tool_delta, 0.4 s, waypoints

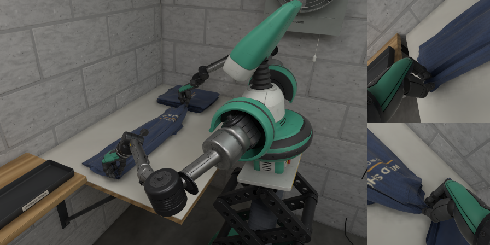R 12 685 1514, 1 100 -1, -91 1 42, 2, tips 15 34 125, 21 49 125, 3 52 126, -13 47 121, -28 50 110. L -258 733 945, 1 100 3, 88 0 -47, 0, tips 17 -41 124, 21 -56 126, 5 -53 126, -13 -47 122, -28 -49 109. Base. Camera 1563, 1 47 88, 100 -1 0

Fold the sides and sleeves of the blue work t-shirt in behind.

R497501501500500502498t504533485i498481491m502490494r500500500l500500500 L500500500t504462478i498524488m500511494r500500500l500500500 B500500500
